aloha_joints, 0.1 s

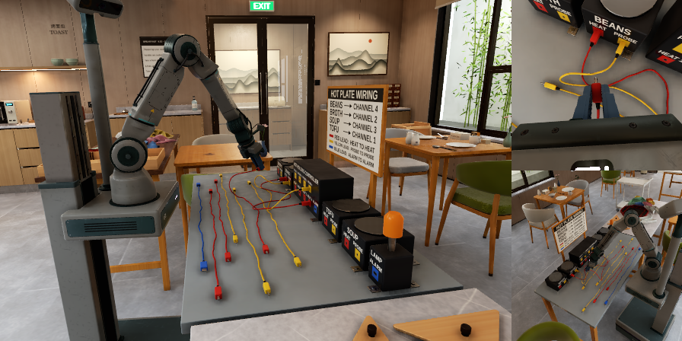R joints -14 26 21 120 -53 8 45, 509 290 111, 40 29 -87, 59 -81 0, 14. Torso joints 493. Base. Camera 434 -1094 441, 4 97 -24, 100 -5 -3
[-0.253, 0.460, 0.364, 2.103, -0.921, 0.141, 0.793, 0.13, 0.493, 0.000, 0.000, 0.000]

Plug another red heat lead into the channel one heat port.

[-0.450, 0.458, 0.074, 2.126, -0.948, 0.074, 0.969, 0.00, 0.493, 0.000, 0.000, 0.000]
